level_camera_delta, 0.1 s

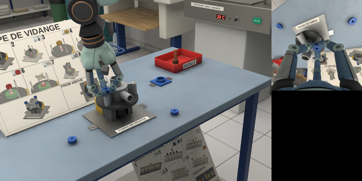R -106 389 809, 10 98 18, -97 6 22, 18, tips 0 -15 145, 16 4 145, -15 11 147. Base. Camera 514, -2 44 90, 100 5 0

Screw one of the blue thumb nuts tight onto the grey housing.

R499499502506557510485t500518490i473493485m523481481 B500500500
